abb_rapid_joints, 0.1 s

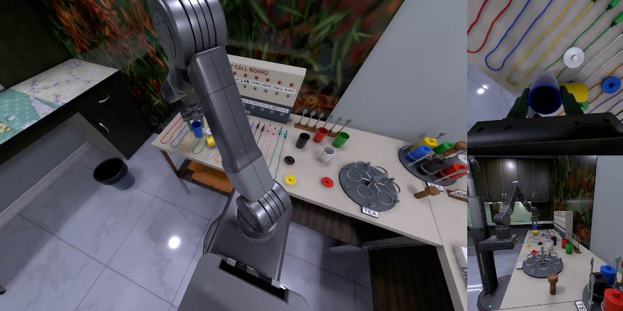R joints -61 43 84 0 53 12, 369 419 118, 0 0 -100, 75 -66 0, 51. Torso joints 469. Base. Camera -103 29 699, 53 21 -82, 37 -93 0
MoveAbsJ [-60.6,42.8,84.0,0.3,52.9,11.9], vmax, fine, tool0;
g_MoveTo 51.3;
Set_torso [468.7];
Set_base [0.0,0.0,0.0];

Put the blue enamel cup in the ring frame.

MoveAbsJ [-58.0,38.3,89.0,0.2,52.4,11.1], vmax, fine, tool0;
g_MoveTo 43.7;
Set_base [-0.2,0.0,0.0];
